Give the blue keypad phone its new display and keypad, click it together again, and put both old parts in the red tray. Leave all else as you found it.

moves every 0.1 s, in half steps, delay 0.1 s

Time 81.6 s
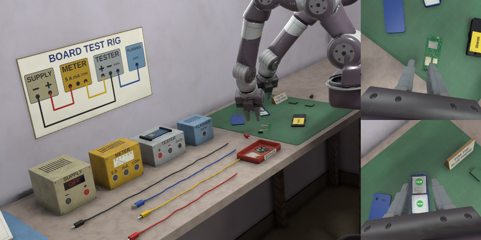C519 R564652735488582556597498523045e624559694 L549653675513589543596500471028e566538637

R526492497493462495500 L515506490
R527494499491462496500 L507502496
R529494498490462494500
R526492497492462493500
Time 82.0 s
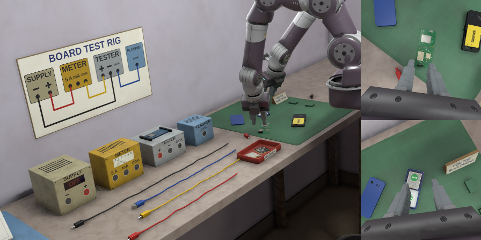C519 R570650735476586546586497551045e631552696 L554656671513589543596500471028e567539636

R526490497493462495500
R529492498491462496500
R529492498491462496500
R528492497493462495500
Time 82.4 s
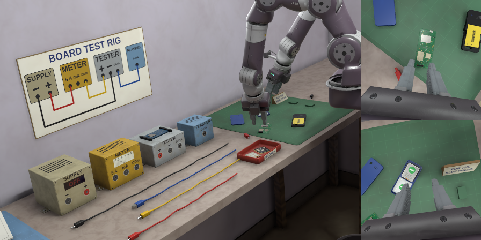C519 R575649735468589533568497573045e635544700 L554656671513589543596500471028e567539636

R528492497494462497500
R529492498496462500500
R527492499498462505500
R526492497501462511500
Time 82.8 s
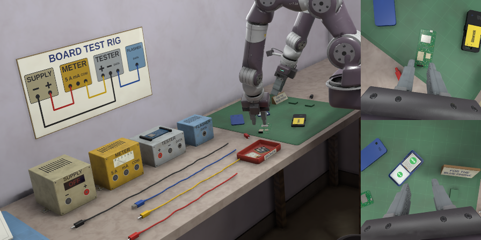C519 R580648735464591521548499588045e634536706 L554656671513589543596500471028e567539636

R526492497500462513500
R526490497500462513500
R526490497499462512500
R524490498501462511500
